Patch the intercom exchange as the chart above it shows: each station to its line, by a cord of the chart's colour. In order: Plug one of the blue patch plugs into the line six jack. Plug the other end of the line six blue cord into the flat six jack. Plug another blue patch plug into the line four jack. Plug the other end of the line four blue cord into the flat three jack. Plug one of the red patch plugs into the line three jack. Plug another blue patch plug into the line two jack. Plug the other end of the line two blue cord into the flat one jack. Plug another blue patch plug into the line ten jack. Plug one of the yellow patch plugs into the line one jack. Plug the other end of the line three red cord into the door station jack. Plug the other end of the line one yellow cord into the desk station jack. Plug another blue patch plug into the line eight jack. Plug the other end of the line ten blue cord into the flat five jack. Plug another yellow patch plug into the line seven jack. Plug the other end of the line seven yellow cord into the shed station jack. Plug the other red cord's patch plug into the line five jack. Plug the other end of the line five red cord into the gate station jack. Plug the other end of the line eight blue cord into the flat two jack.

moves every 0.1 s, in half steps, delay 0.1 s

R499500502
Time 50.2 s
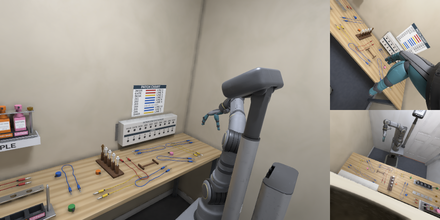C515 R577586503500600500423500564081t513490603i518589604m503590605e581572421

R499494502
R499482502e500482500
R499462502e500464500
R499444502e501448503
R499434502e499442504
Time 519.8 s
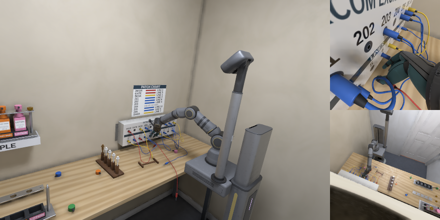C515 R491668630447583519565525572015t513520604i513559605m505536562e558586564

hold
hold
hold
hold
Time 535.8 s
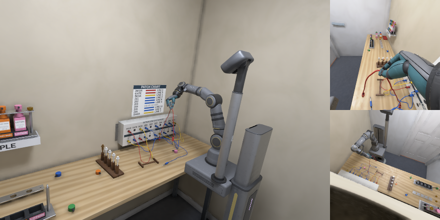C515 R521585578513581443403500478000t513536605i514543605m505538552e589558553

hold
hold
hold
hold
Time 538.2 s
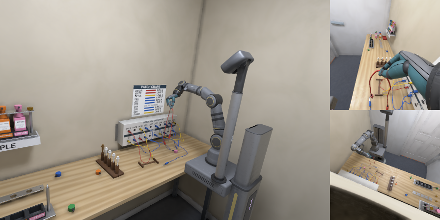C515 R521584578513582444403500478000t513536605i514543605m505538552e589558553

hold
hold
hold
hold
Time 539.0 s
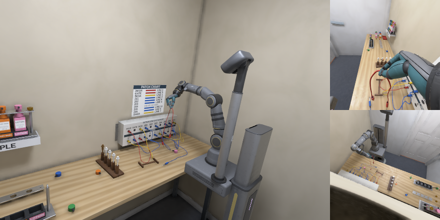C515 R521584578513582444403500478000t513536605i514543605m505538552e589558553

hold
hold
hold
hold
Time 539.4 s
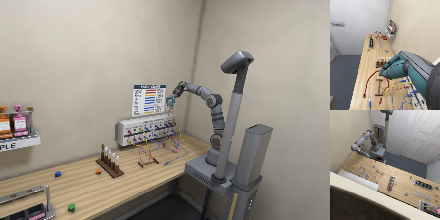C515 R521584578513582444403500478000t513536605i514543605m505538552e589558553

hold
hold
hold
hold
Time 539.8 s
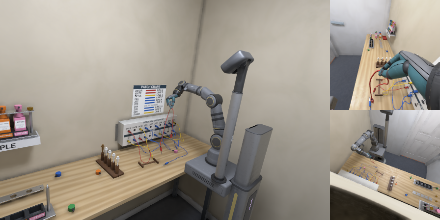C515 R521584578513582444403500478000t513536605i514543605m505538552e589558553

hold
hold
hold
hold
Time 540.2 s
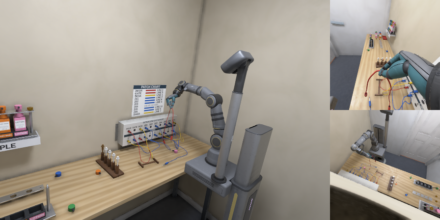C515 R521584578513582444403500478000t513536605i514543605m505538552e589558553

hold
hold
hold
hold
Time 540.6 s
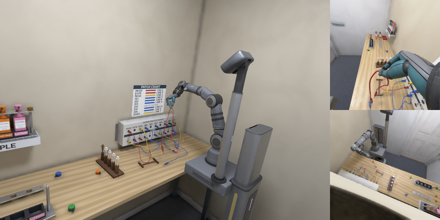C515 R521584578513582444403500478000t513536605i514543605m505538552e589558553

hold
hold
hold
hold
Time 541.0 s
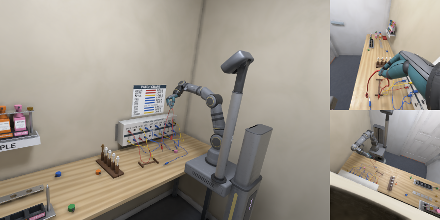C515 R521584578513582444403500478000t513536605i514543605m505538552e589558553

hold
hold
hold
hold
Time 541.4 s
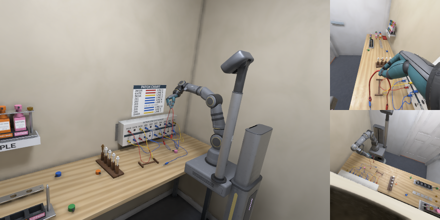C515 R521584578513582444403500478000t513536605i514543605m505538552e589558553

hold
hold
hold
hold
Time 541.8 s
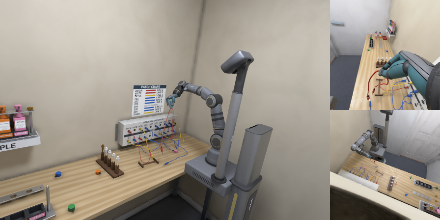C515 R521584578513582444403500478000t513536605i514543605m505538552e589558553

hold
hold
hold
hold
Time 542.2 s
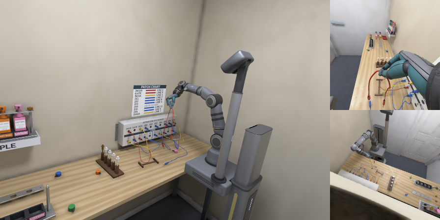C515 R521584578513582444403500478000t513536605i514543605m505538552e589558553

hold
hold
hold
hold
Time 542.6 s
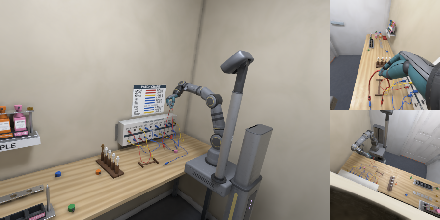C515 R521584578513582444403500478000t513536605i514543605m505538552e589558553

hold
hold
hold
hold
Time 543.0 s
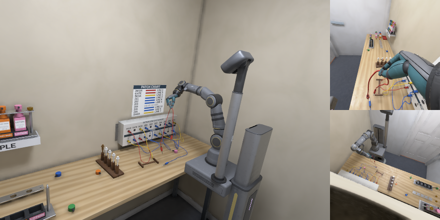C515 R521584578513582444403500478000t513536605i514543605m505538552e589558553

hold
hold
hold
hold
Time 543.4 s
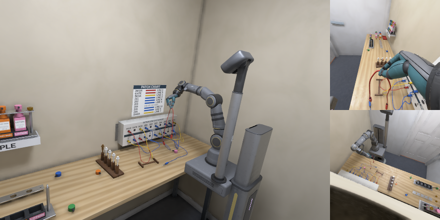C515 R521584578513582444403500478000t513536605i514543605m505538552e589558553

hold
hold
hold
hold
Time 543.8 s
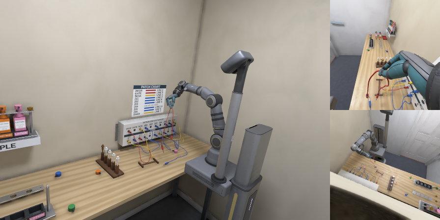C515 R521584578513582444403500478000t513536605i514543605m505538552e589558553

hold
hold
hold
hold
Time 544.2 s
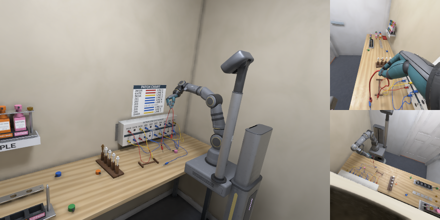C515 R521584578513582444403500478000t513536605i514543605m505538552e589558553

hold
hold
hold
hold
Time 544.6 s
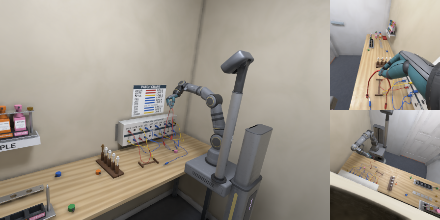C515 R521584578513582444403500478000t513536605i514543605m505538552e589558553

hold
hold
hold
hold
